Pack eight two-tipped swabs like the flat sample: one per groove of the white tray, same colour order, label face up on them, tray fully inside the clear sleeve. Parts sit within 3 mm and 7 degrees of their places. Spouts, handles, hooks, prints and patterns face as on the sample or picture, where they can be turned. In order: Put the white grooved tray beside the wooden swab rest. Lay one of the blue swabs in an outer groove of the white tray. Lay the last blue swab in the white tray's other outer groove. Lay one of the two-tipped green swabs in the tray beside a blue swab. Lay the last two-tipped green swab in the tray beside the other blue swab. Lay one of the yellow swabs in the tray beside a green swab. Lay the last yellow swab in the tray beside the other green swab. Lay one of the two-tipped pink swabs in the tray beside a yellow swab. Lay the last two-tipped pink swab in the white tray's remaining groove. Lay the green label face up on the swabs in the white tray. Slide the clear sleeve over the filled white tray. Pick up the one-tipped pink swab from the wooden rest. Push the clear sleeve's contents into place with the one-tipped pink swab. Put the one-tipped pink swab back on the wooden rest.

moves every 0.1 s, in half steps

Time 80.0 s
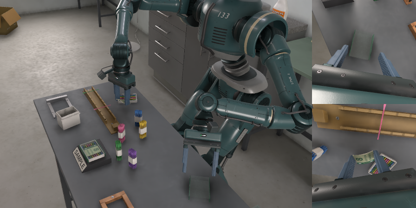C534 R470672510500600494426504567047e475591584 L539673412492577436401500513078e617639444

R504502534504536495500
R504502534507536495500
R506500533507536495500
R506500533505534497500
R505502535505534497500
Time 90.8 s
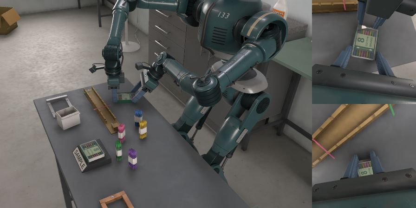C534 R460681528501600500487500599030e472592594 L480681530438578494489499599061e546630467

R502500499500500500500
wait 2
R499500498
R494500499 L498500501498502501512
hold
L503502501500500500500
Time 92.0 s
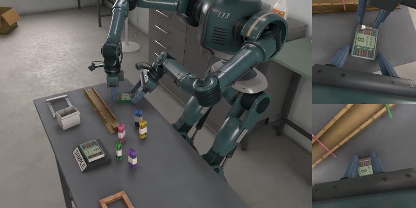C534 R459678529501600500487500599030e472591594 L480681530438578493489500599073e546630467

R503442518 L504472499
R504428531e504448541 L522454497
R504424541500500500540 L543440492
R505426543500500500540 L561432487
R505438538500500500540 L574434488e514468468
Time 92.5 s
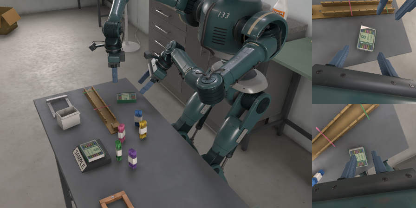C534 R460659538500600500487500599044e473579606 L490666528438578494489499599073e548625462

R502456528500500500533 L576434486
R501474516 L569442486
R502488506502500499500 L551458489
L530474494
L512488496
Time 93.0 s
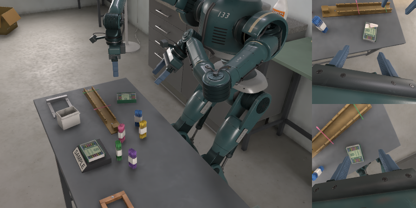C534 R461654541500600500488500599072e474575611 L504654526438578494489499599073e551619456

hold
hold
R497510495500500500460
R493520486500500500460
R486540473500500500462
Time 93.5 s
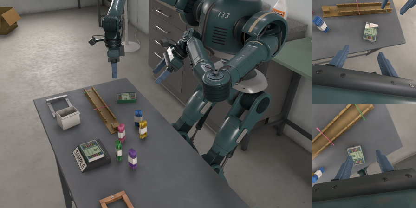C534 R460657539500600500488500599054e473576609 L504654526438578494489499599073e551619456

R479558463
R476570458
R476574456
R479570463
R485562474
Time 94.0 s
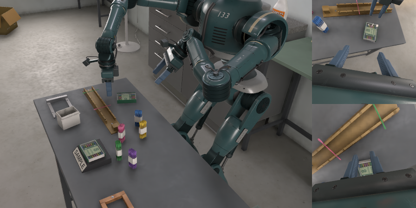C534 R454674529501600500488500599030e472589595 L504654526438578494489499599073e551619456

R494546487
R502530496
R521516502
R541506506
R549500507
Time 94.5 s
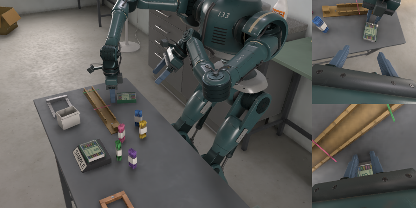C534 R458682528500600500487500599030e472592593 L504654526438578494489499599073e551619456

R548498506
R529500504
R511500502
R501500502
hold
L502500499
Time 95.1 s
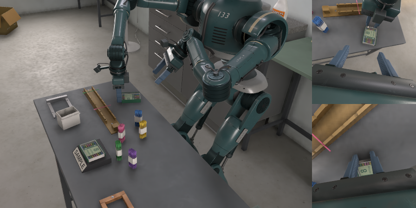C534 R465681529500600500487500599030e472590594 L504654526438578494489499599073e551619456

R494500499 L502500489
R489498498501500502500 L503500476
R492490496499500503500 L505500451
R495480493498498504500 L509500428
R491476487496494512500e505474494 L512500412e591480432
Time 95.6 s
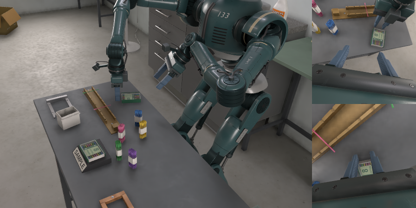C534 R463679528497600499486501599030e472589594 L505654514438578494489499599073e560618448

R484478480495488521500 L512500402
R479484473491486526500 L513500399498500501500
R477490467491484528486e505490489 L512500402
R474494467492484530500e504498485 L511498410
R477496467492484530500e502504489 L509500418
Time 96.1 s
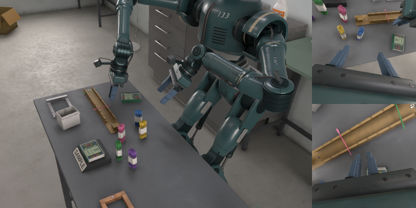C534 R457675520473596490472503596016e474585591 L509654487438578493489500599073e590612435

R477494467491484528500e500508493 L506500442
R476494468491484528500e500510493 L502500464500500500500
R477494467489484530500e500512493 L501500484
R479492466491484528500e498520497
R480492468491484526500e498518494
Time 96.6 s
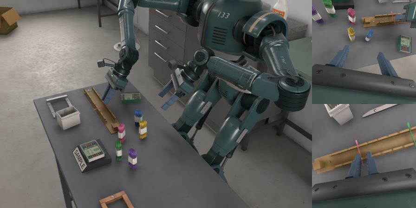C534 R451673511452584476457501590016e474588589 L510654481438578494489500599073e599610433

R481492472492486523500e502506492
R486496480494490519500
R492496489496494512500
hold
hold
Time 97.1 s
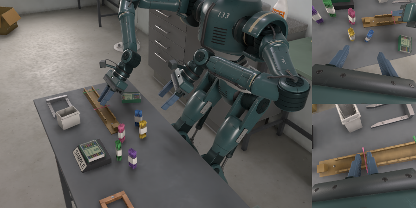C534 R448672507444577469451500587016e474589587 L510654481438578493489500599073e599610433

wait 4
R498502501
hold
hold
hold
R502506499
R503514498
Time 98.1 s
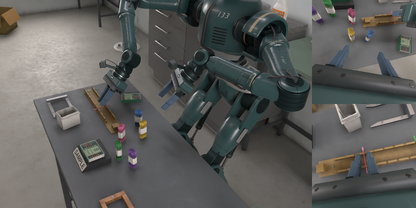C534 R448673507444577469451500587016e474590587 L510654481438578493489500599073e599610434

R501518497
R499516498
R502512499
R502504499498498501500
R500500500
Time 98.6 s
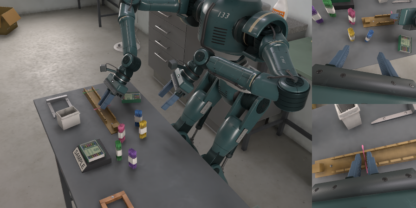C534 R448676507444577468451500587016e474592586 L510654481438578494489500599073e599610434

R501500502500500500484
R500500500
hold
hold
hold
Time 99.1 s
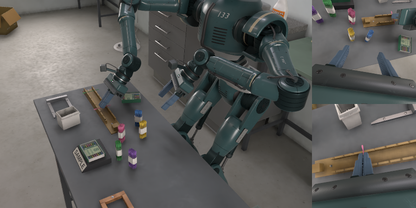C534 R448676507444577469451500587001e474593586 L510654481438578493489500599073e599610433

hold
hold
R504492502
R512482506500502500500
R533482519500508500500
R559488532500514500500e501484504
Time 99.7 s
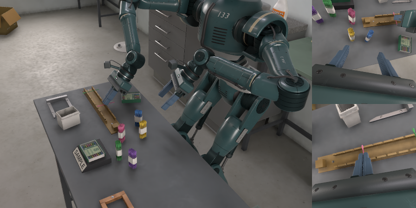C534 R454674510443577471454500589000e474591588 L510654481438578494489500599073e599610433

R577494541500518500500e504486495
R584498544500520500500e505490489
R586502547500522500500
R587500549500522500500
R592502548502520499500e508508473
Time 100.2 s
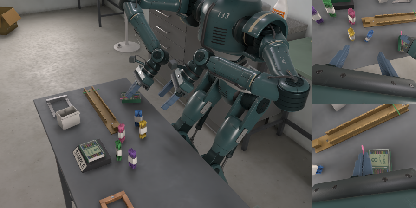C534 R477673522438577481472501596000e475589585 L510654481438578494489500599073e599610433

R589502548503520501500e513510462
R584502544501520502500e515516458
R576506540500518500500e516524460
R557516529502514499500
R534524518502508499500
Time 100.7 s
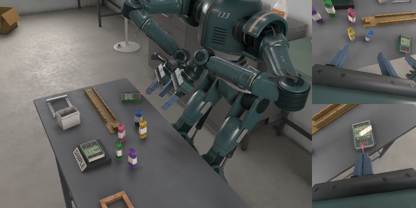C534 R496675532436577491487500599000e478594575 L510654481438578493489500599073e599610434

R516528509500504500500
R505526504
R500516500
hold
hold
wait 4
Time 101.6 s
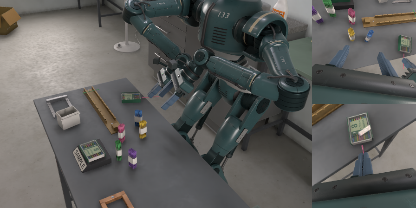C534 R497679533436577492488500599000e479599573 L510654481438578493489500599073e599610434

R499500498
hold
hold
hold
R496500501
R490500500
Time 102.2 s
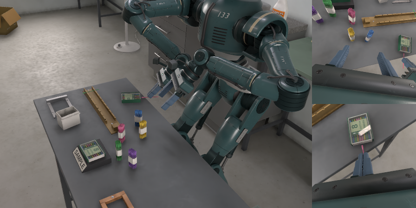C534 R497679533436577492488500599000e479599573 L510654481438578494489500599073e599610433

R488500501
R490500500
R492500498
R492500498
R490500500
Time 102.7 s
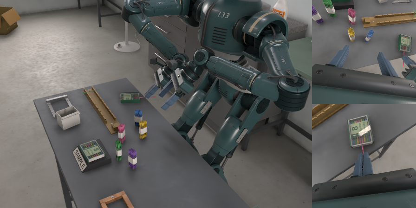C534 R494679532436576492488500599000e478598575 L510654481438578493489500599073e599610433

R490500500
R492500498
R492500498
R492500498
R493500500
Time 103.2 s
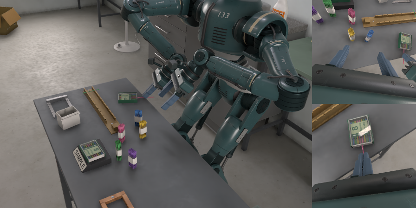C534 R492679532436577492488500599000e477597576 L510654481438578493489500599073e599610433

R496500501
hold
hold
L493502505499500496504
L485504510500500490500
L473506517504500481500
